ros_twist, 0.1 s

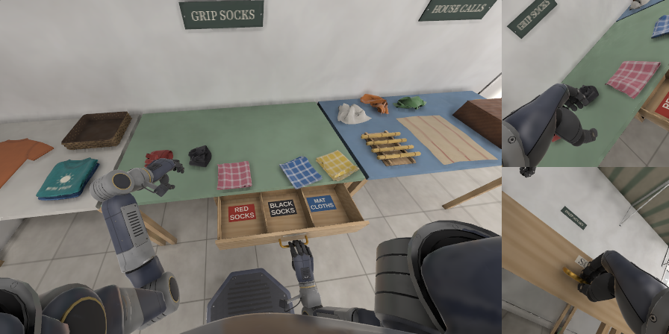R 263 -207 708, 87 0 -50, 50 1 87, 0, tips 16 39 124, 22 53 125, 4 53 125, -12 56 122, -27 52 109. L 502 234 954, 19 -8 -98, -90 38 -21, 52, tips 15 -13 124, 21 -81 126, 4 -80 125, -12 -81 122, -27 -83 109. Base. Camera 108 -10 1491, 61 -7 -79, -12 -99 0

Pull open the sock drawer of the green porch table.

right_twist: {linear: {x: -0.020, y: 0.002, z: 0.000}, angular: {x: 0.00, y: 0.00, z: 0.00}}
right_gripper: {position: 0.000}
right_thumb: {thumb_x: 0.000, thumb_y: 0.000, thumb_z: 0.000}
right_index: {index_x: 0.000, index_y: 0.000, index_z: 0.000}
right_middle: {middle_x: 0.000, middle_y: 0.000, middle_z: 0.000}
right_ring: {ring_x: 0.000, ring_y: 0.000, ring_z: 0.000}
right_little: {little_x: 0.000, little_y: 0.000, little_z: 0.000}
left_twist: {linear: {x: 0.000, y: 0.000, z: 0.000}, angular: {x: 0.00, y: 0.00, z: 0.00}}
left_gripper: {position: 0.052}
left_thumb: {thumb_x: 0.000, thumb_y: 0.000, thumb_z: 0.000}
left_index: {index_x: 0.000, index_y: 0.000, index_z: 0.000}
left_middle: {middle_x: 0.000, middle_y: 0.000, middle_z: 0.000}
left_ring: {ring_x: 0.000, ring_y: 0.000, ring_z: 0.000}
left_little: {little_x: 0.000, little_y: 0.000, little_z: 0.000}
cmd_vel: {linear: {x: 0.000, y: 0.000}, angular: {z: 0.00}}
